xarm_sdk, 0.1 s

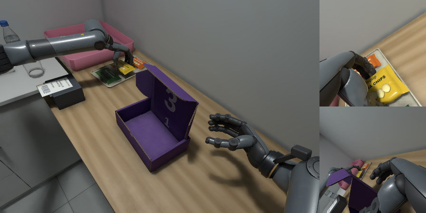R 589 -204 182, -45 88 -16, 89 43 -14, 67, tips 17 5 124, 27 88 125, 6 89 125, -16 89 121. L 719 374 49, 4 -9 -100, -100 0 -4, 64, tips 17 -3 123, 27 -84 125, 6 -83 125, -16 -82 121. Base. Camera 258 -290 551, 54 46 -70, 70 -71 8
right.set_servo_cartesian([589.3, -204.1, 181.7, -138.9, -78.1, 75.1])
right.set_gripper_position(595)
right.move_thumb(16.6, 4.9, 123.7)
right.move_index(27.4, 88.4, 124.6)
right.move_middle(5.6, 88.7, 124.7)
right.move_ring(-16.3, 88.9, 121.3)
left.set_servo_cartesian([719.4, 373.6, 49.0, -177.9, -5.0, -90.1])
left.set_gripper_position(567)
left.move_thumb(16.8, -2.6, 123.3)
left.move_index(26.9, -83.7, 124.9)
left.move_middle(5.6, -82.5, 124.5)
left.move_ring(-15.7, -81.8, 121.3)
base.move(0.0, 0.0, 0.0)

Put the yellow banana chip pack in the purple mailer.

right.set_servo_cartesian([588.6, -204.4, 181.7, -139.6, -78.1, 75.7])
right.set_gripper_position(594)
right.move_thumb(16.7, 4.6, 123.7)
right.move_index(27.1, 88.2, 124.6)
right.move_middle(5.6, 88.8, 124.7)
right.move_ring(-16.1, 89.1, 121.3)
left.set_servo_cartesian([685.3, 351.5, 74.6, -178.0, -4.5, -91.1])
left.set_gripper_position(434)
left.move_thumb(17.5, -15.9, 123.3)
left.move_index(26.8, -78.9, 124.7)
left.move_middle(5.6, -78.2, 123.8)
left.move_ring(-15.6, -79.9, 121.2)
base.move(-0.1, 0.0, 0.0)
